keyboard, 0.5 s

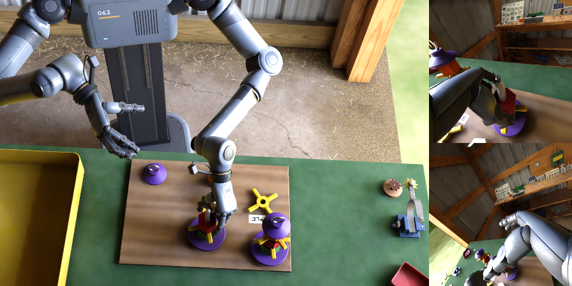R -152 1257 771, 89 45 -5, -9 7 -99, 96, tips 17 -13 122, 29 106 123, 6 107 125, -18 107 121. L 38 1622 691, -38 90 -21, -59 -6 81, 45, tips 17 -4 124, 27 -88 125, 6 -44 75, -13 -40 67. Camera 1750, 3 86 51, 100 -3 0

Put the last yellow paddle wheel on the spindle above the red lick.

R> f1 L> d55 r36 w40 i1 q10
